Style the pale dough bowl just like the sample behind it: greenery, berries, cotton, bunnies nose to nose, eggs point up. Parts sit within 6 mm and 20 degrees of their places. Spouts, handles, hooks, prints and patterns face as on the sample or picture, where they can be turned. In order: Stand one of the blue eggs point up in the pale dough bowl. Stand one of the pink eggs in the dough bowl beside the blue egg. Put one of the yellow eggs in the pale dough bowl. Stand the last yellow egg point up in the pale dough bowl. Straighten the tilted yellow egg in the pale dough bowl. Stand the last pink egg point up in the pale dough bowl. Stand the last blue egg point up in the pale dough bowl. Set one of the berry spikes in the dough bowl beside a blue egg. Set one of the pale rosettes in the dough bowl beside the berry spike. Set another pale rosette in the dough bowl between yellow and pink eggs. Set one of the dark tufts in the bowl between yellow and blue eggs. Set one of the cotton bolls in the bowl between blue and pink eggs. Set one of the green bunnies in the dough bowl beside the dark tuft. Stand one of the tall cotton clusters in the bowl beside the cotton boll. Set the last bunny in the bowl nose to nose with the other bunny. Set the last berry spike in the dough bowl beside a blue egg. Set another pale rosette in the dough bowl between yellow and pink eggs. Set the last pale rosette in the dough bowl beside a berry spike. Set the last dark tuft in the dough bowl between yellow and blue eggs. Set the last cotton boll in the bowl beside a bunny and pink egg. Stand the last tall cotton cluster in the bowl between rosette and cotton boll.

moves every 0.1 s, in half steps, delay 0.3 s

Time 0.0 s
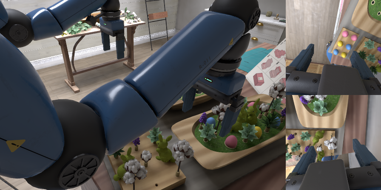C534 R537576335500600500562500422094e478543287 L472576432500600500562500422094e415538379

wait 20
R499498499501500499500 L497500497503500497500
R496496498 L493500493506500492500
R494492497504500496500 L482502481512500484500
R492490497505500493500 L469506466518500478500
R489486494506500492500 L453514451520500474500
R486484494509500489500 L440522441520500474500
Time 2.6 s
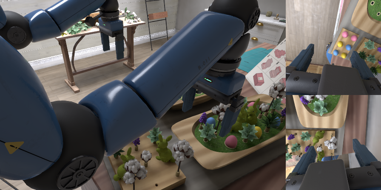C534 R537576334501600501562500422094e477543287 L471576431503600502562500422094e413539378

R485482492510500488500 L435530435517500480500
R485480492510500488500 L435538435513500485500
R485478492511500485500 L436546436509500489500
R485478492511500485500 L435550438506500492500
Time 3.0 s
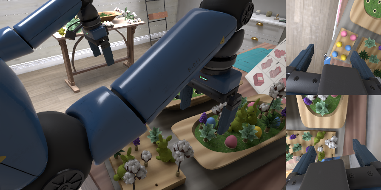C534 R535573334507600506562500422094e473545284 L462579421521596516562500422094e395550361

R483478494513500485500 L436554439
R482476492515500484500 L436556439
R481474491514500482500 L436558439
R481474491512500484500 L436562439497500503500
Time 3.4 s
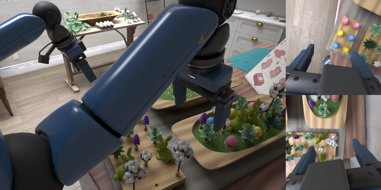C534 R531568332518597514562500422094e466548279 L447589407530592524562500422094e373552340

R481474491512500484500 L436566442494500505500
R482474492512500484500 L439568445494500508500
R483476491512500484500 L439570445492500510500
R483476491513500485500 L442574445491500511500
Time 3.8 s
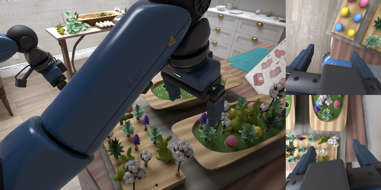C534 R527563330530592524562500422094e458551272 L433602394529593523562500422094e357548326

R483478494512500486500 L442576448490500512500
R483480494512500486500 L442576448489500515500
R486482494510500488500 L444580451488500516500
R489482494509500489500 L448584455486500518500
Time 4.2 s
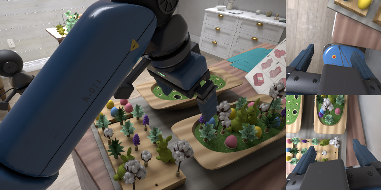C534 R523557328541585533562500422094e450552265 L420617381523596518562500422094e349543319

R490484495508500490500 L454582461485500519500
R492488497505500493500 L462576467485500519500
R496492498503500494500 L474556478488500514500
R499496499 L485534487492500510500
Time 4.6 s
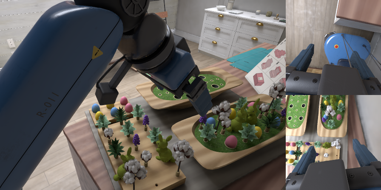C534 R520553326549578539562500422094e443552259 L408635371511599509562500422094e347542318

R499498499501500499500 L493516493
L499504499
hold
hold
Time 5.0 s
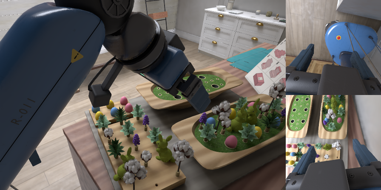C534 R519551326552575541562500422094e440552256 L401648365500600501562500422094e351545322

hold
B500502499
B499506496
B498511493
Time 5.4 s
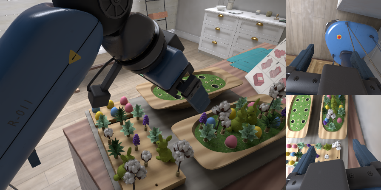C534 R519551326552574542562500422094e440552256 L401649365500600500562500422094e351545322

B497516490
B496520488
B496524485
B495527482
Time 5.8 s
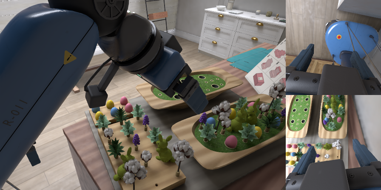C534 R517551326553574541561500421094e438552257 L400649367500600500561501421094e350545324

B495531480
B494534478
B494538476
B493541474
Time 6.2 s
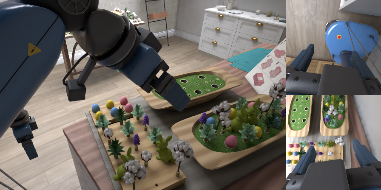C534 R510551328555574538557500418094e429552262 L395649374500600500557500418094e343545334

B493544472
B493546471
B493548469
B492549468
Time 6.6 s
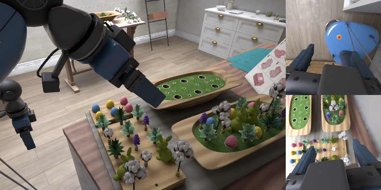C534 R500551331558574534551500414094e414552271 L389649386500600500550500414094e334545349

B492551467
B492552467
B492552467
B492552467
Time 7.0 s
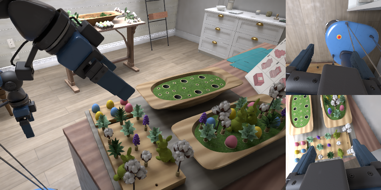C534 R487551336561574528542500409094e397552285 L382649402500600500542500409094e325545369

B492553467
B492552466
B492551467
B492550468
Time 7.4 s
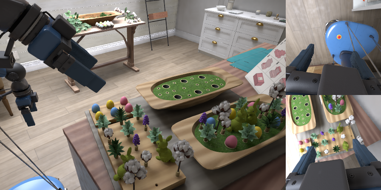C534 R474551343563574522532500405094e379552301 L377649419500600500532500405094e316545392

B492549469
B492546470
B493543472
B493541474
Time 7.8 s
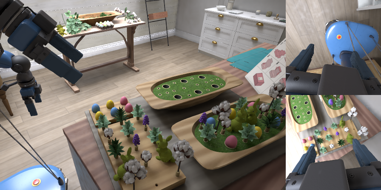C534 R463551350565574515523500403094e364552319 L373649436500600500523500403094e310545416

B494538476
B494535478
B495532480
B495528482
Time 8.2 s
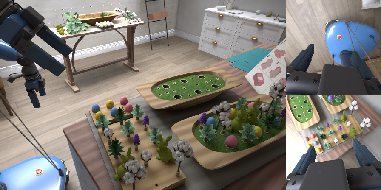C534 R453551358566574510514500401094e352552335 L371649451500600500514500401094e307545437

B496524484
B496519487
B497515490
B498511493
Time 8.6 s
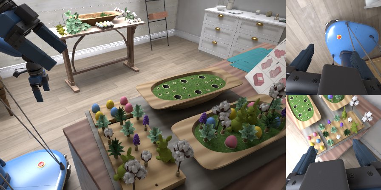C534 R447551364567574506508500400094e344552348 L371649461500600500508500400094e306545452

B499507496
B500503498
B502504497
B505509494
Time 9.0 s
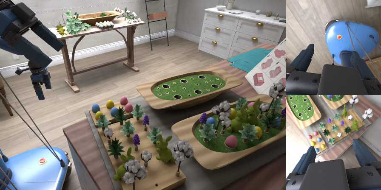C534 R445551366567574504506500400094e340552354 L371649466500600500505500400094e306545460

B508515489
B512521485
B517527480
B520533476
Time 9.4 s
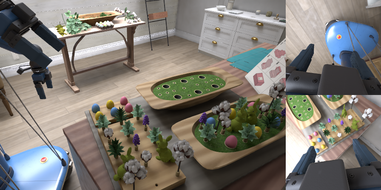C534 R445551366567574503504501400094e340552356 L373649468500600501504501400094e307545462

B523538473
B526542470
B529545466
B531549463
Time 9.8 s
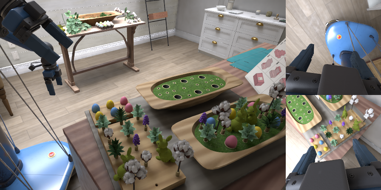C534 R449551372567574499498500400094e344552367 L384649478500600500497500400094e316545475

B533552461
B535555459
B537557457
B538558456
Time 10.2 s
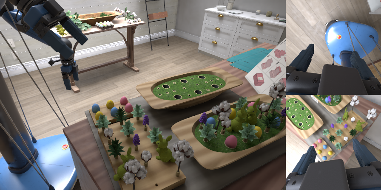C534 R457551380566574492487500401094e351552386 L403649492500600500487500401094e335545496

B538559455
B538560455
B538559456
B537558457
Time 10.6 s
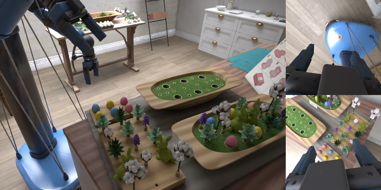C534 R468551389565574483474500403094e363552408 L430649507500600500474500404094e362545519

B536557457
B535555459
B533552461
B531548464
